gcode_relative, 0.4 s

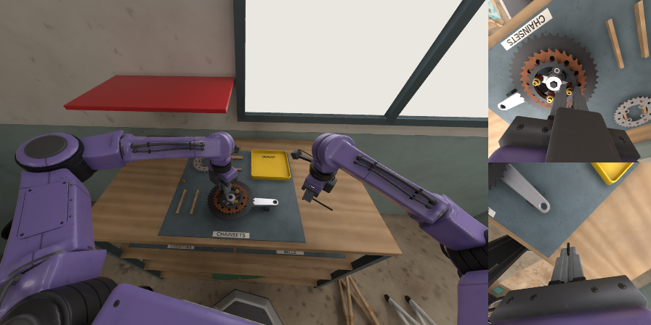R 470 -129 124, 0 0 -100, 89 -45 0, 4. L 463 167 88, 0 0 -100, 49 87 0, 15. Base. Head 13 46. Camera 129 18 598, 68 15 -72, 22 -98 0

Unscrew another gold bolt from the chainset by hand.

T1 G91 G1 X0.0 Y0.0 Z0.0 A0.0 B0.0 C0.0 S0.0
T2 G91 G1 X0.1 Y0.4 Z-0.3 A-0.3 B0.0 C0.1 S0.3
